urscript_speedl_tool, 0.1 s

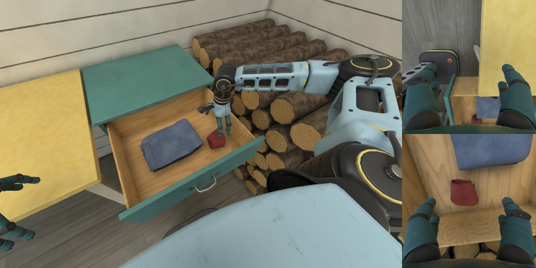R 70 484 401, -3 100 5, -41 -6 91, 112, tips 19 -66 131, 19 66 131, -19 66 131, -19 -66 131. L -411 369 47, 0 100 0, -47 -1 88, 112, tips 18 66 131, 19 -65 131, -19 -65 131, -19 66 131. Base. Head -28 55. Camera 1240, 0 82 57, 100 0 0

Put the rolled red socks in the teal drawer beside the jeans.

speedl(in_tool([-0.006, -0.007, -0.090, 0.06, 0.05, 0.03]), a=5) # right
rq_move(0) # right
set_thumb([0.000, 0.000, 0.000]) # right
set_index([0.000, 0.000, 0.000]) # right
set_middle([0.000, 0.000, 0.000]) # right
set_ring([0.000, 0.000, 0.000]) # right
speedl(in_tool([0.007, -0.021, -0.021, 0.00, 0.00, 0.00]), a=5) # left
rq_move(0) # left
set_thumb([0.000, 0.000, 0.000]) # left
set_index([0.000, 0.000, 0.000]) # left
set_middle([0.000, 0.000, 0.000]) # left
set_ring([0.000, 0.000, 0.000]) # left
set_base([0.000, 0.000, 0.00])
set_head([0.00, 0.00])
